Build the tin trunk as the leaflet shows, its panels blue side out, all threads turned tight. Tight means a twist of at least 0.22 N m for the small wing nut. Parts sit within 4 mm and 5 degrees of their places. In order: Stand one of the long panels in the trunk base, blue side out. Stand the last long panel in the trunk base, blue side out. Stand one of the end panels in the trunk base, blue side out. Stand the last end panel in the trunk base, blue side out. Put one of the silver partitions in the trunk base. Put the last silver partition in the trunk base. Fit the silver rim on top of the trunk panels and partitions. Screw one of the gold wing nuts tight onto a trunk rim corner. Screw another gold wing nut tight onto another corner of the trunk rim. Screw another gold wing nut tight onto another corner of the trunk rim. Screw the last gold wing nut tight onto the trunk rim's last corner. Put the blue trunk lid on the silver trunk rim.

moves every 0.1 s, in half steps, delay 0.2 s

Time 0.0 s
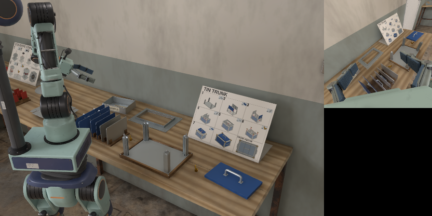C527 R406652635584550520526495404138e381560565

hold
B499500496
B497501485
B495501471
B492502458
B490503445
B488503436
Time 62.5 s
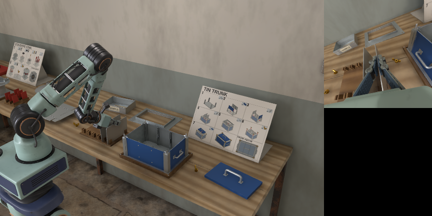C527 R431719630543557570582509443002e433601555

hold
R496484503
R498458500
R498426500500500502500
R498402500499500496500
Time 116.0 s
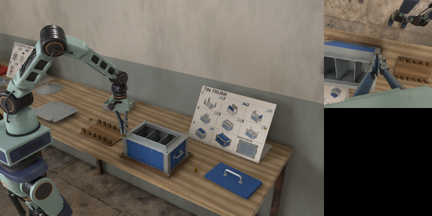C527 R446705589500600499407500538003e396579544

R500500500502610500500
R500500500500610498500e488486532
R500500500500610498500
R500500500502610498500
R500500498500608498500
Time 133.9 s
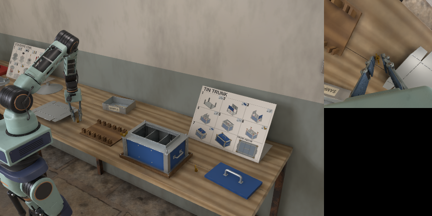C527 R360737681500600500403500475020e382603625

hold
hold
hold
hold
hold
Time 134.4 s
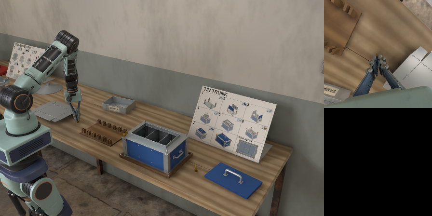C527 R360737681500600499403500475003e382604625

hold
R500472500
R502442500
R511416494500496500500
R525408489500488500500
R551420475500474500500
R573442462498460500500
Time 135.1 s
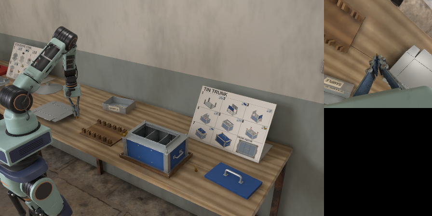C527 R361723680500600500404500472003e383593616

R589464456498452500500
R594476451498450500500e557496430
R596480448500448500500
R596480450500448500500
R598480450500446498500
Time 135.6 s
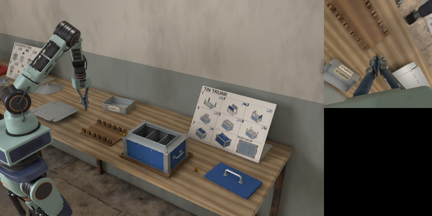C527 R383710669500600500423500437003e396589597

R598480450498446498500
R596480450498448498500e539514434
R594480451500448498500
R594482451500448500500
R594480451498448500500
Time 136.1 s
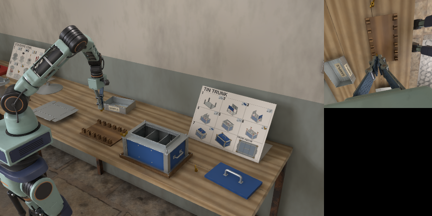C527 R410704655500600500463500407003e407591577

R596480448498448498500
R596480448500448498500e525526444
R596480448500446498500
R596480448500446498500
R594482451498448498500
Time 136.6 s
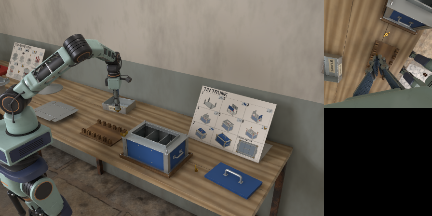C527 R436699642500600500512500401003e414597562

R594484451498448500500
R596490450500448500500e522542473
R592498451500450498500e521544477
R562516467500464498500
R536526481500478498500
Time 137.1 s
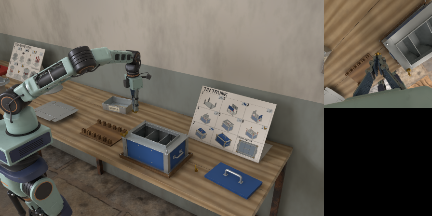C527 R462695628499600500558501419003e419607554

R515522492498490498500
R506510497500496498500
hold
R500500500
hold
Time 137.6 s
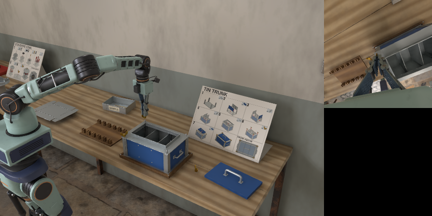C527 R470699624500600500570500428003e421611553

hold
hold
R500508502
R499514504
R501514504
R500508502
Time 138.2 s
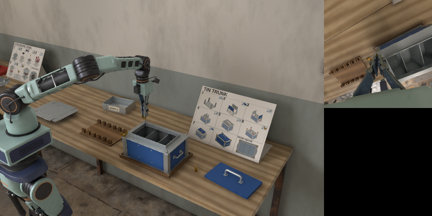C527 R470700625500600500570500428003e421612553

R500508500
R500510500
R500510500
R500510500
hold
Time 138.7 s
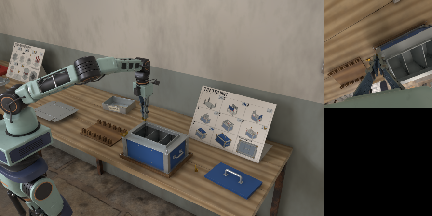C527 R470703625500600500570500428003e422613554

hold
hold
R500502500
R500506500
R500506500
R500504500500508500500
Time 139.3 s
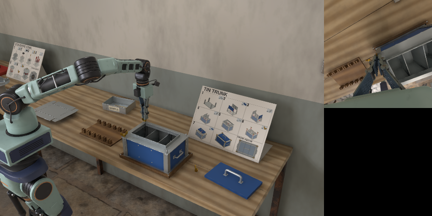C527 R470704625500600500570500428003e422614554

R500500500500546500500
R500500500500586500500e495486509
R500500500500604500500
R498500500500608500500
R498500500500610500500
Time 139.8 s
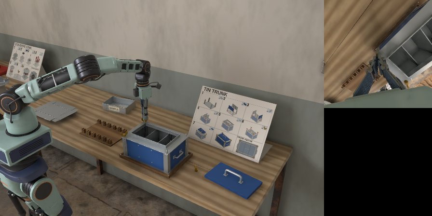C527 R470705625500600500522500403003e421611556

R498498500500610500500e490478514
R498498500500610498500
R496498501500606500500
R496498501500608500500
R496498503500608500500e489482520
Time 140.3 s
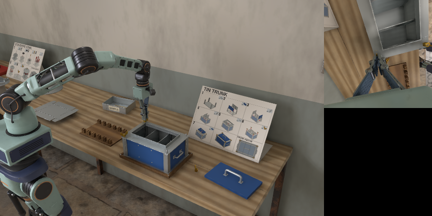C527 R470705625500600500427500432003e418604561

R496498503500608500500
R496498503502608500500
R496498503502610498500
R497498505500610500500e487484524
R499498504502610500500
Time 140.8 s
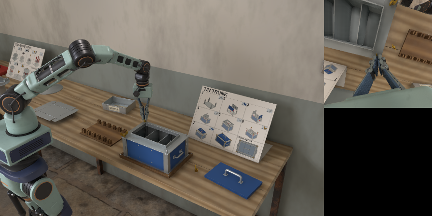C527 R470705625500600500404500528003e414599567

R499498504502610500500
R499498504502610500500
R499498504502610498500
R501498504500608498500e487490524
R501498504500608498500
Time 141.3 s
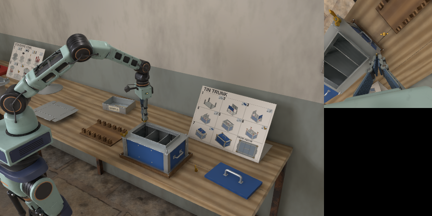C527 R470705625499600500476500597003e410595574

R500498502502608498500
R500498502502610498500
R500498502499610496500
R502498502500608498500e485492526
R502498500500608498500
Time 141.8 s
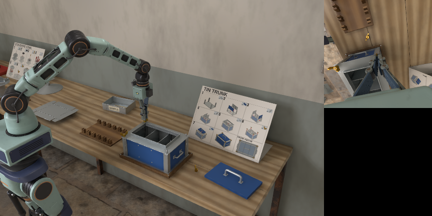C527 R470705625499600500572500569003e407593582

R502498500500608498500
R502498500500608498500
R500498498500610498500e485498526
R500498498500608498500
R500498498500600498514
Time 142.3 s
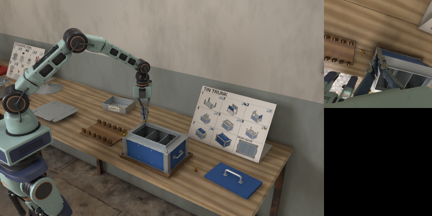C527 R470705625500600500596500473003e403592589

R500498498500562498500
R500496498500522500500
hold
hold
hold
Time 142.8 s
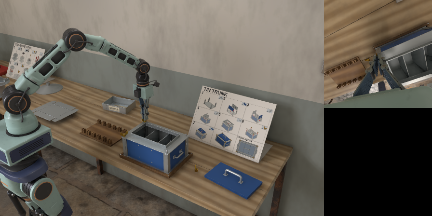C527 R470705625500600500572501431005e401592593

hold
R500502500
hold
hold
R498484500500484500500
R498470500500464500500
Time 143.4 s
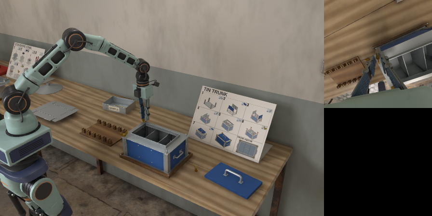C527 R470705625500600500572500431020e401592593

R498478500498438500500
R500494500498412500500e513498474
R502500500500400502500
R500500500500396502500
R500500502500396500500
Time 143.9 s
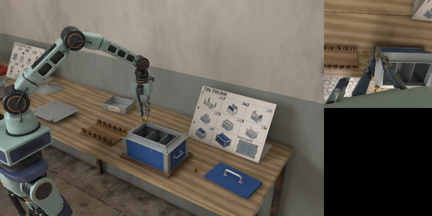C527 R470701625500600500599500489020e402590587

R500500502500398500500
R500500498498396502500e516506470
R500502498498396502500
R500502500500398500500
R500500502500398500500
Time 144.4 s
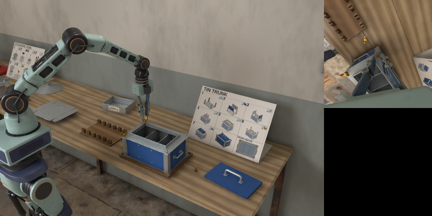C527 R470701625500600499564501577020e406591580

R500498500500398502500
R500500500500398502500e516512472
R500502500500398500500
R500500500498398500500
R500498500498398500500
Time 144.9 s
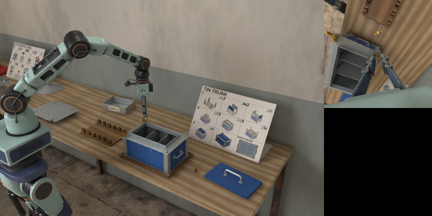C527 R470701625500600500471500596020e409593573

R500500500500396500500e516516472
R500502500500396502500
R500500500498398500500
R500500502500398500500
R500500500500396500500e515518476
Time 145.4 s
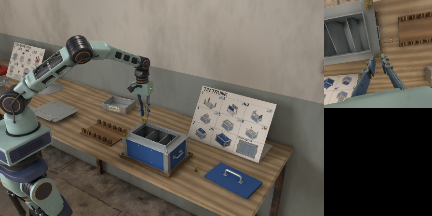C527 R470701625500600500405500530020e413597567

R502500498500398500500
R500502500498400500500
R498500502498398500500e514520482
R500500500500396500500
R500500498500398500500
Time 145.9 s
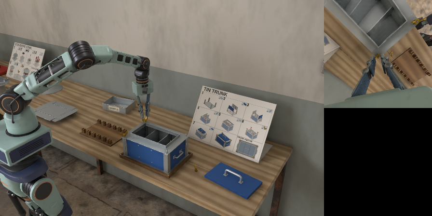C527 R470700625500600500422500437020e416602561

R500502500498400500500e512524484
R500500502498398500500
R502500500500398500500
R500500500500396500500
R498504500498402500500e512526486
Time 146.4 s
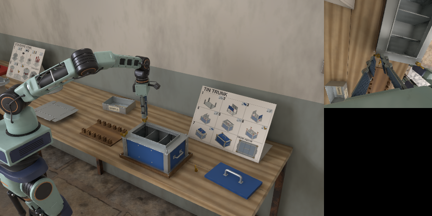C527 R470700625500600500509500400020e419607556

R500514500498424500500
R500522500500452500500
R498520502500468500500
R500510502500478500500
R500504500500488500500
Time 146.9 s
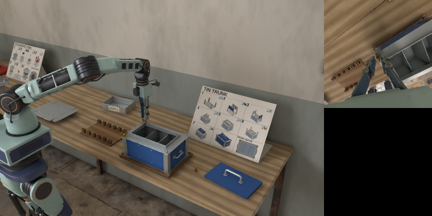C527 R470704625500600500566500425020e422613554

R500500500500496500500
R500500500
R500500500500500500480
hold
hold
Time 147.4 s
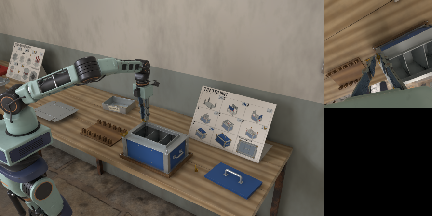C527 R470705625500600500570499429018e422613554

hold
hold
hold
hold
hold
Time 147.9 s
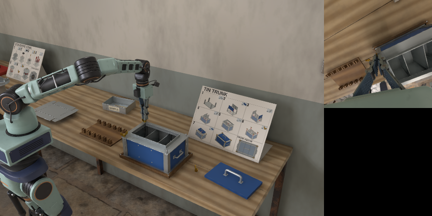C527 R470705625500600500570499428003e422613554

R498500502502546502500
R498500502502592500500
R498500502500608500500e492480513
R498500502500610500500
R498500502502608500500
R498500502500610500500e488478516
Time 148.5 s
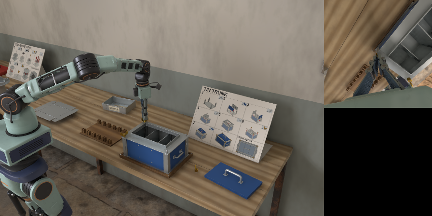C527 R470705625500600500512500401003e420609557

R498500502500610500500
R498500502500610500500
R498500502500608500500e489480520
R498500502500608500500
R498500502500610500500
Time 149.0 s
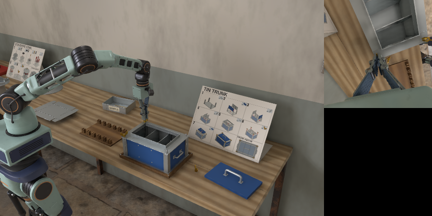C527 R470705625500600500420500439003e417603562

R498500502500610498500
R498500502502612498500e487482520
R500500502502608500500
R500500502502610500500
R500500502502610500500
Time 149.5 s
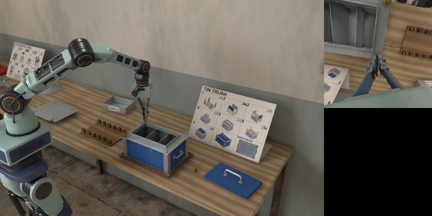C527 R470705625500600500408500538003e414598568

R500500502502610498500
R500500502500610498500e487486522
R500500502500608498500
R500500500502608498500
R500500500502610498500
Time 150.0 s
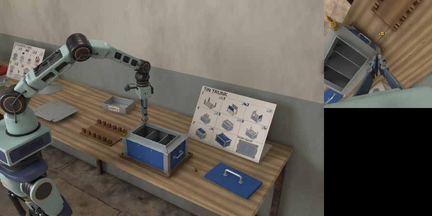C527 R470705625499600499486500599003e410595575

R500498500500610498500
R500498500500610498500e483490526
R500498500500610498500
R500498500500610498500
R500498500498610498500
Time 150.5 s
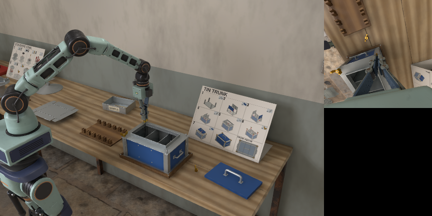C527 R470705625499600501579500562003e406592583

R498498498498610498500e486496528
R498498498500608498500
R498498498500610500500
R498498498500600500514
R498498498500564500500
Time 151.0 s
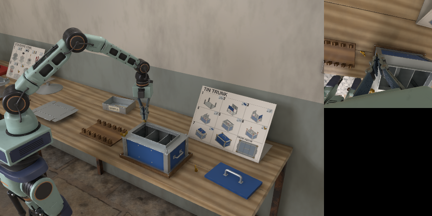C527 R470705625500600500593500463003e402591591

hold
hold
hold
hold
R500486500498486500500
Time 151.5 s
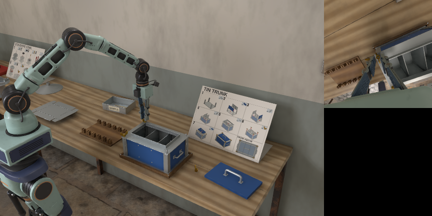C527 R470705625500600500572500431020e401591593

R500472500498466500500
R500478500500436500500
R500494498500410500500e512496470
R502500500500398502500
R502500500500398502500
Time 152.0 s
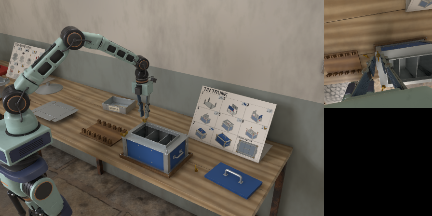C527 R470701625500600500596500471020e401590589

R500500502500396500500
R498500502500398500500
R500500500498396500500e516506472
R500502498498400502500
R502502500500400502500
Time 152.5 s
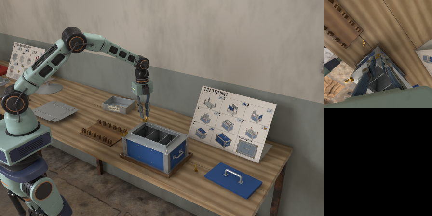C527 R470701625500600500577500564020e405590582

R500500500500396500500
R500498500500398500500
R500500500498398502500
R500502500498398502500e516514472
R500502500500398500500
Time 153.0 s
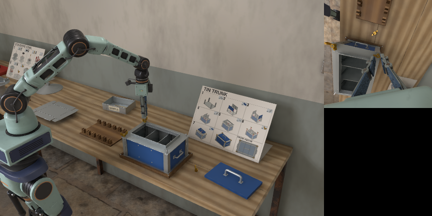C527 R470701625500600500491500600020e408593576

R500500500500398500500
R500500502500398500500
R500500502500398500500e515516474
R500500498498398500500
R500500498498398500500
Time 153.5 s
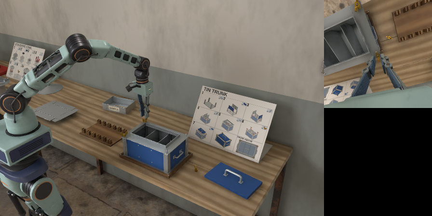C527 R470701625500600500412500548020e412596568

R500500502500398502500
R500500500500396502500e515520476
R500500500500398500500
R500500500498398500500
R500502502498398500500e513524480
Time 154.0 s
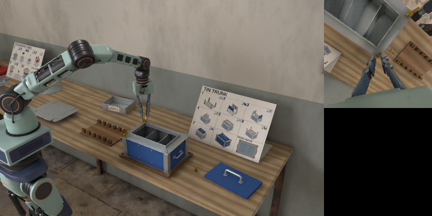C527 R470701625500600500412500453020e416601562

R500502502500398500500
R500500498500398500500
R498500500500398500500
R500500500500400500500e512524482
R500500500498398500500
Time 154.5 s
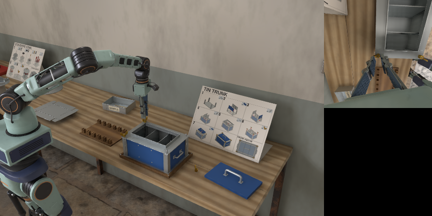C527 R470701625500600500489500401020e419606558

R502502500500402500500
R500514502500424500500
R500524500500450500500
R498520502500468500500e509520495
R500510500500478500500
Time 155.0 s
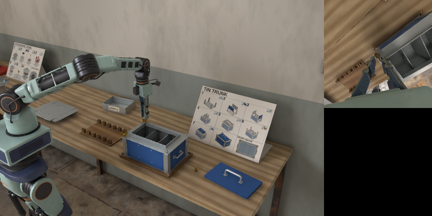C527 R470704625500600500562500421020e421612555

R500504498500488500500
R500500500500496500500
hold
R500500500500500500480
hold
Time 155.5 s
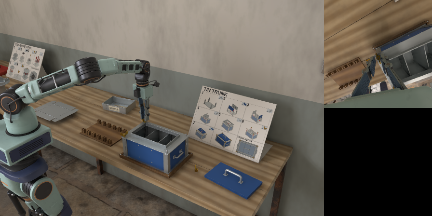C527 R470705625500600500570500429020e422614554

hold
hold
hold
hold
hold
